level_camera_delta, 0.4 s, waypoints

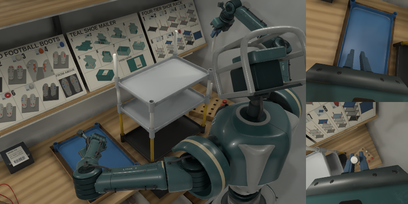R 326 620 1428, -25 87 44, 87 0 49, 15. L -297 969 885, -34 84 42, 77 -1 63, 18. Base. Camera 1127, 0 60 80, 100 1 0

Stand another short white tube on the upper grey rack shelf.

R449457430500484500485 L500500500 B500500500
